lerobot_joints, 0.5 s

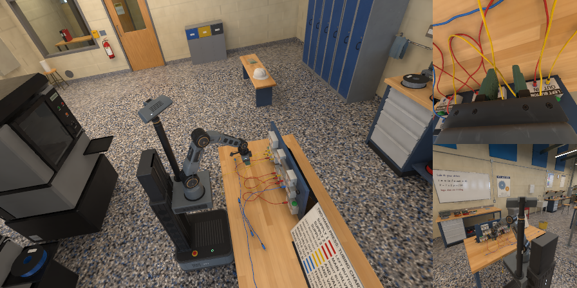R joints -22 21 111 -8 39 34, 485 150 131, 18 -2 -98, 11 99 0, 30. Torso joints 470. Base. Camera 323 -980 1327, -3 76 -65, 98 -9 -15
{"j1.pos": -21.5, "j2.pos": 21.0, "j3.pos": 110.9, "j4.pos": -7.8, "j5.pos": 39.1, "j6.pos": 33.7, "grip.pos": 32, "t1.pos": 470.1, "forward.pos": 0.0, "left.pos": 0.0, "turn_left.pos": 0.0}

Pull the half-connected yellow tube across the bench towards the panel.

{"j1.pos": -29.8, "j2.pos": 12.6, "j3.pos": 129.6, "j4.pos": -2.9, "j5.pos": 35.1, "j6.pos": 41.5, "grip.pos": 32, "t1.pos": 470.1, "forward.pos": 0.0, "left.pos": 0.0, "turn_left.pos": 0.0}
